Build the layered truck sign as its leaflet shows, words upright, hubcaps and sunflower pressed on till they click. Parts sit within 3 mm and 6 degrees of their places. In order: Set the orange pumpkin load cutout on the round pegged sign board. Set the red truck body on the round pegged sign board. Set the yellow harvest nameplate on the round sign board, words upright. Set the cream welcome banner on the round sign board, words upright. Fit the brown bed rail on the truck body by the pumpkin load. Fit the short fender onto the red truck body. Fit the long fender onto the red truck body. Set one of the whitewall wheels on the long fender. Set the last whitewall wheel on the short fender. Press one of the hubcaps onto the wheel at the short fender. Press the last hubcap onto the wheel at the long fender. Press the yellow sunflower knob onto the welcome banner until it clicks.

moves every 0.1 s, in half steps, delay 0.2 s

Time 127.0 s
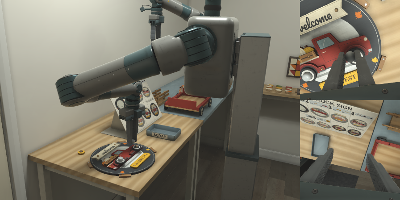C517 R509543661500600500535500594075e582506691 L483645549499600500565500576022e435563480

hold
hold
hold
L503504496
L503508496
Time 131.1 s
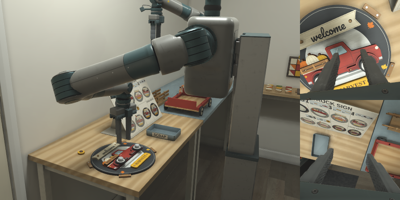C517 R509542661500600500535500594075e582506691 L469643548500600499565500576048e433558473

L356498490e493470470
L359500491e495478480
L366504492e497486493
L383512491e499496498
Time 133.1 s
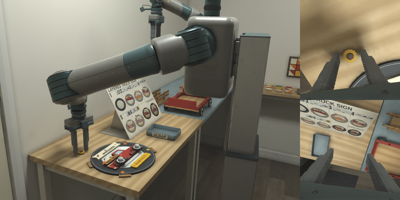C517 R509543661500600500535500594075e582506691 L421657546500600501565500576048e433557467

hold
hold
L502500499500500500460
L502500499500500500460
L502498499500500500464
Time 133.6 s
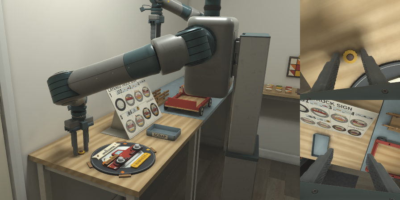C517 R509543661500600500535500594075e582506691 L421658546500600501565500576048e433558467

L501498497
L501490497
L501474497
L501452497
L501432497e488458493
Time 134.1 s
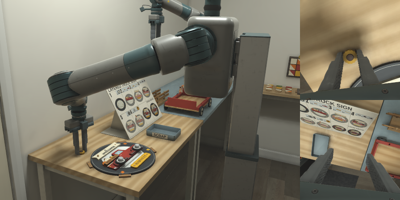C517 R509543661500600500535500594075e582506691 L421658546500600500565500576031e433558468

L509428491
L523438483
L546454470
L567470455
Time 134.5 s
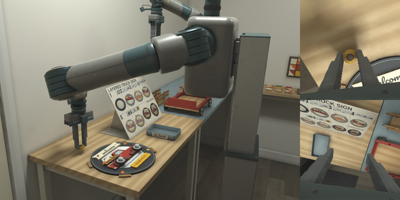C517 R509543661500600500535500594075e582506691 L421649546500600501565500576031e432552466

L583482446
L589496441
L582506444e509508458
L569516454e508510470
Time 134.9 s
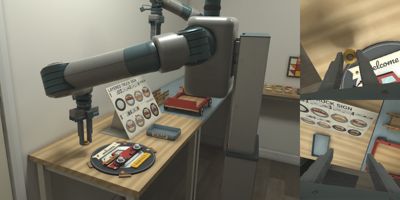C517 R509543661500600500535500594075e582506691 L430643540499600501565500576031e432549458

L549516468
hold
hold
hold
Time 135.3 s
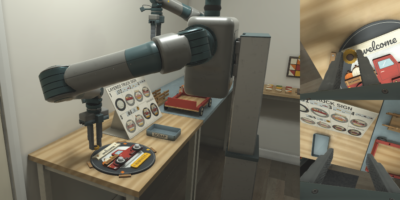C517 R509542661500600500535500594075e582506691 L442645533500600501565500576031e433551452

L503500496
hold
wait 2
L501508497
L503516496498500501500
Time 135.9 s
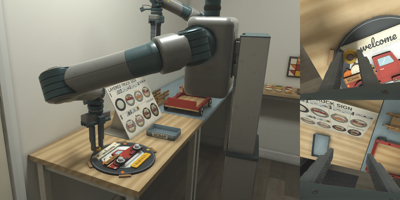C517 R509543661500600500535500594075e582506691 L443646532500600501565500576031e433551451

L503522496
L503524496
L501524497
L501522497
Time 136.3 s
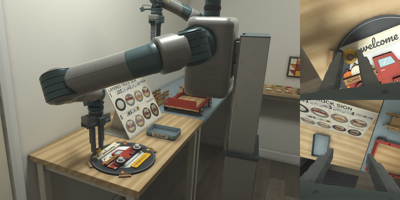C517 R509543661500600500535500594075e582506691 L443648532500600500565500576031e434553452

L501522497
L501522497
L502522499
L501522497
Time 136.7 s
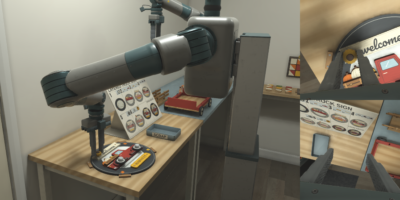C517 R509543661500600500535500594075e582506691 L443652532500600499565501576031e434555452

hold
hold
hold
hold
